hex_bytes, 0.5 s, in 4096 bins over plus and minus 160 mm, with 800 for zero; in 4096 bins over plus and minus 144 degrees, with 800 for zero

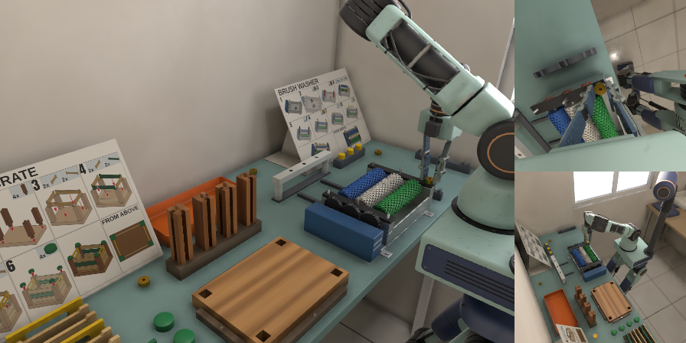R 485 541 1059, 2 100 1, 65 0 -76, 26. Base. Camera 654, 0 45 89, 100 0 0

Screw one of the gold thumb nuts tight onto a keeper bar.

800800800800801803BDA800800800
